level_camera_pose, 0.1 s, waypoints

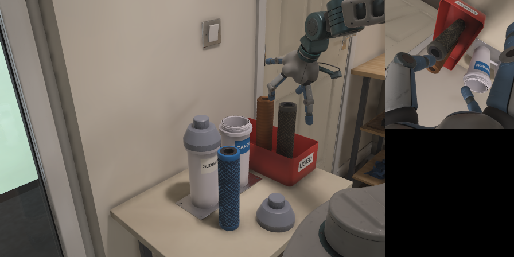R 269 397 1048, -19 85 48, -92 2 -39, 80, tips 0 -50 157, 124 0 138, 0 49 157, -124 0 138. Camera 716, -2 43 90, 100 5 0
R567599512481585548408502461080t500500500i500500500m500500500r500500500

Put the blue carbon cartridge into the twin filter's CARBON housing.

R550594493471589536424502435081i500500501m500501500
